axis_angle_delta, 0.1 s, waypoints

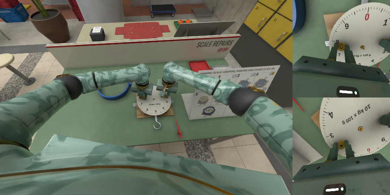R 489 -43 68, 0 0 -100, 6 100 0, 22. L 454 89 69, 0 0 -100, -6 -100 0, 23. Base. Head 9 58. Camera 110 11 633, 52 9 -85, 16 -99 0

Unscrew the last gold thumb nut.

right position: 0.3 0.0 0.0; rotation: 0.00 -0.01 1.00 44.0; gripper: 3.8
left position: 0.0 0.0 -0.1; rotation: 0.00 0.01 1.00 43.9; gripper: 3.8
base: 0.0 0.1 0.0
head: 0.7 -0.8
